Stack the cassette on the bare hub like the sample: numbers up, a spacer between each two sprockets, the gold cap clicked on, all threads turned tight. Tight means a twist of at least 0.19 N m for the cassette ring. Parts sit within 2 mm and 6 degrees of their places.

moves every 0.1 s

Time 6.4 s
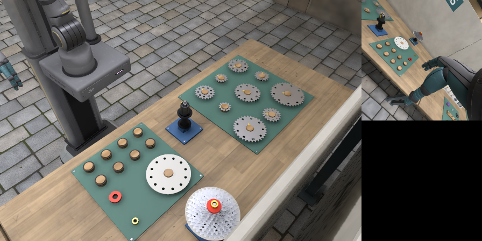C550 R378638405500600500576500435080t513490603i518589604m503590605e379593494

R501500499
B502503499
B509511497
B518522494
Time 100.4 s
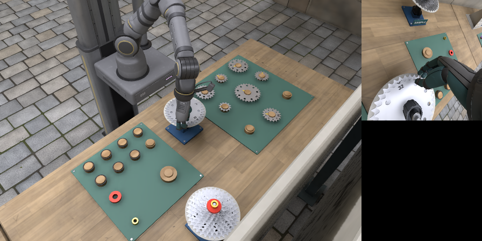C550 R508691409516592536463540416012t513535604i518559605m503561605e488617488

R499492493
hold
R499497497
hold
hold
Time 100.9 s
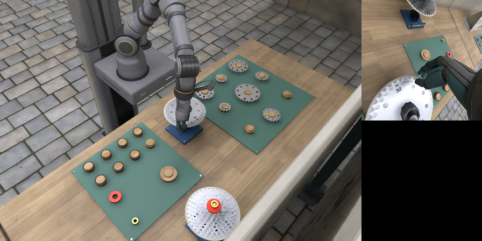C550 R508689408516592535462538416012t513535604i518559605m503561605e488617488

R499492499500501500500t500484501m500499500
R497484500499503501500t500479501i500506500m500504500
R492474501497507501500t500475500i500511500m500510500
R485469504496511502500t500483500i500511500m500510500
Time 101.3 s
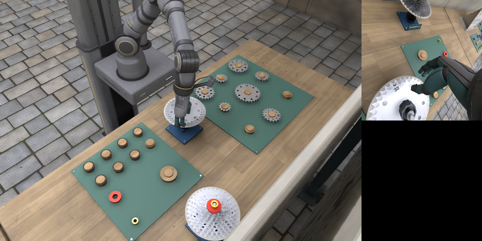C550 R507685408516593533460537416034t513517605i518564605m503564605e487616489

R473469507495516503500m500507500
R462474510494520505500
R452484511493522506500e492495527
R448494512493523506500e498499527
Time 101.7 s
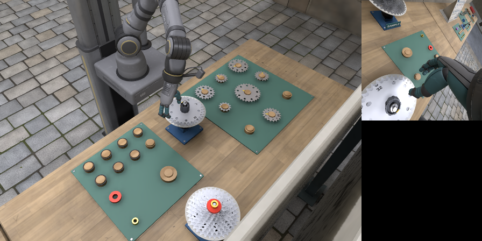C550 R494676411518596522439528426050t513508605i518571605m503571605e483613496

R447505512493523507500
R448513513494523507500
R450522512494523508500
R453529511494523508500
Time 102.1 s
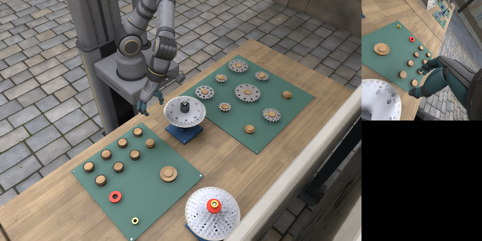C550 R477681415515598510420518442050t513507605i518571605m503571605e485615503

R458536510495523509500
R463540508496523509500
R470545507496523509500
R475547505497522509500
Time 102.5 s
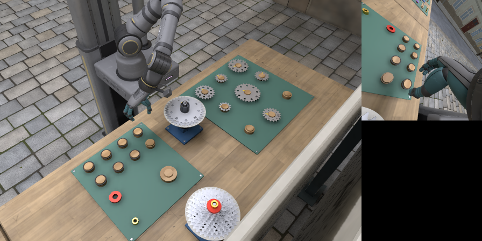C550 R466692417508600503408508462050t513507605i518571605m503571605e494621503

R482548504497520508500
R487545503498517507500
R493537501499512505500
R496528500500507503500
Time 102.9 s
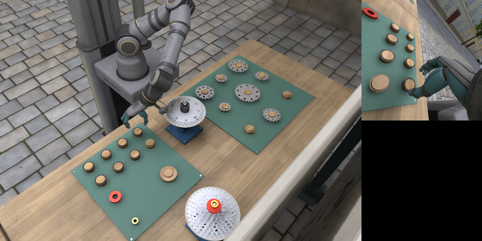C550 R461708418499600500402499482050t513507605i518571605m503571605e502631497

R499517500
R499508500500501500500
hold
hold
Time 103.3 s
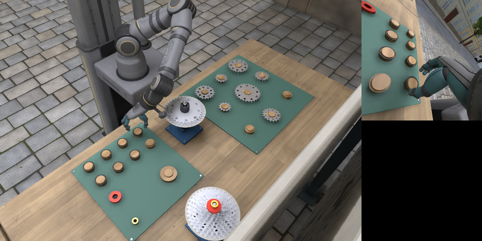C550 R461712418499600500401499484050t513507605i518571605m503571605e504633495

hold
Re494492497
Re484479492
Re473468487
R500500499500500500500e466463484
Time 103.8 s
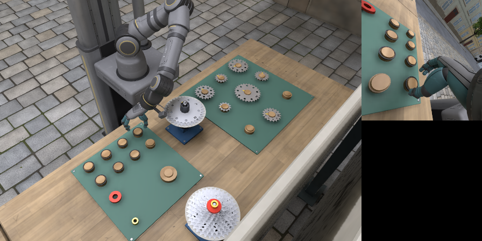C550 R461712418499600500401499484050t513507605i518571605m503571605e500628493

Re462465482
Re460468481
Re460473481
Re460477481
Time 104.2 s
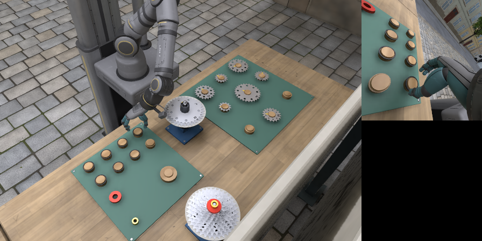C550 R461712418499600500401499484050t513507605i518571605m503571605e487617487

Re462481482
Re469486485
hold
hold
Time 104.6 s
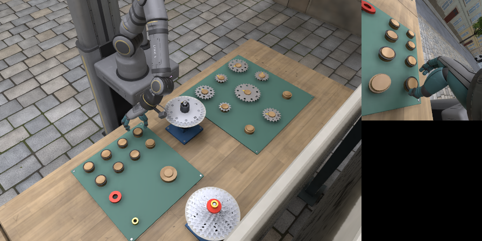C550 R461712418499600500401499484050t513507605i518571605m503571605e477612482

hold
hold
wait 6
R500504500
R501509501
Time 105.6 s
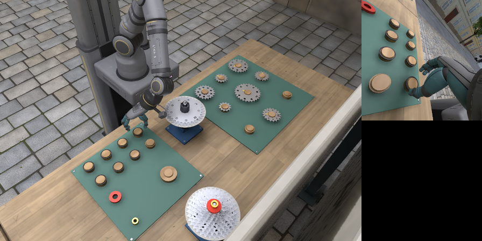C550 R461712418499600500401499484050t513507605i518571605m503571605e476612482

R501514502
R500516502
R500516501
R500514500
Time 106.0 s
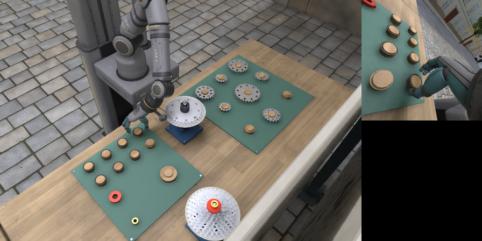C550 R461717419499600500401499484050t513507605i518571605m503571605e480614480

R500509499
hold
hold
R500500500
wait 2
